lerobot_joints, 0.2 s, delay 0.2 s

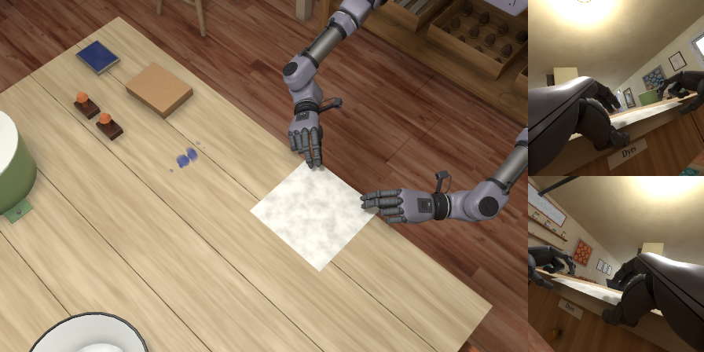R joints -15 9 89 123 -48 -102, 400 -86 6, 52 71 -48, 53 17 83, 48, tips 15 15 124, 23 78 126, 5 78 125, -11 40 66, -27 38 60. L joints -15 8 89 124 -48 -102, 400 84 7, 52 -71 -47, -53 17 -83, 48, tips 15 -15 124, 23 -78 126, 5 -78 125, -11 -40 66, -27 -38 60. Torso joints 712. Base. Camera 973 344 1120, -35 -38 -86, -70 71 -3
{"right_j1.pos": -15.2, "right_j2.pos": 8.5, "right_j3.pos": 89.3, "right_j4.pos": 123.4, "right_j5.pos": -47.8, "right_j6.pos": -101.6, "right_grip.pos": 50, "right_thumb_x.pos": 15.0, "right_thumb_y.pos": 14.8, "right_thumb_z.pos": 124.3, "right_index_x.pos": 23.3, "right_index_y.pos": 77.8, "right_index_z.pos": 125.6, "right_middle_x.pos": 5.0, "right_middle_y.pos": 78.4, "right_middle_z.pos": 125.3, "right_ring_x.pos": -11.3, "right_ring_y.pos": 40.0, "right_ring_z.pos": 66.0, "right_little_x.pos": -27.1, "right_little_y.pos": 37.7, "right_little_z.pos": 59.6, "left_j1.pos": -15.4, "left_j2.pos": 8.2, "left_j3.pos": 89.2, "left_j4.pos": 123.8, "left_j5.pos": -47.7, "left_j6.pos": -102.2, "left_grip.pos": 50, "left_thumb_x.pos": 15.2, "left_thumb_y.pos": -15.2, "left_thumb_z.pos": 124.4, "left_index_x.pos": 23.3, "left_index_y.pos": -78.0, "left_index_z.pos": 125.6, "left_middle_x.pos": 5.0, "left_middle_y.pos": -78.0, "left_middle_z.pos": 125.3, "left_ring_x.pos": -11.3, "left_ring_y.pos": -40.1, "left_ring_z.pos": 66.1, "left_little_x.pos": -27.1, "left_little_y.pos": -37.7, "left_little_z.pos": 59.6, "t1.pos": 711.6, "forward.pos": 0.0, "left.pos": 0.0, "turn_left.pos": 0.0}

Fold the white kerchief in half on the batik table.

{"right_j1.pos": -15.2, "right_j2.pos": 8.5, "right_j3.pos": 89.2, "right_j4.pos": 123.1, "right_j5.pos": -47.8, "right_j6.pos": -101.4, "right_grip.pos": 50, "right_thumb_x.pos": 14.9, "right_thumb_y.pos": 14.6, "right_thumb_z.pos": 124.3, "right_index_x.pos": 23.4, "right_index_y.pos": 77.9, "right_index_z.pos": 125.6, "right_middle_x.pos": 5.0, "right_middle_y.pos": 77.8, "right_middle_z.pos": 125.4, "right_ring_x.pos": -11.3, "right_ring_y.pos": 39.7, "right_ring_z.pos": 66.3, "right_little_x.pos": -27.1, "right_little_y.pos": 37.7, "right_little_z.pos": 60.2, "left_j1.pos": -15.4, "left_j2.pos": 8.2, "left_j3.pos": 89.4, "left_j4.pos": 123.4, "left_j5.pos": -47.6, "left_j6.pos": -101.9, "left_grip.pos": 50, "left_thumb_x.pos": 15.2, "left_thumb_y.pos": -15.0, "left_thumb_z.pos": 124.4, "left_index_x.pos": 23.4, "left_index_y.pos": -78.1, "left_index_z.pos": 125.6, "left_middle_x.pos": 5.0, "left_middle_y.pos": -78.1, "left_middle_z.pos": 125.3, "left_ring_x.pos": -11.3, "left_ring_y.pos": -40.1, "left_ring_z.pos": 66.4, "left_little_x.pos": -27.1, "left_little_y.pos": -37.7, "left_little_z.pos": 60.2, "t1.pos": 711.5, "forward.pos": -0.1, "left.pos": -0.1, "turn_left.pos": 0.0}
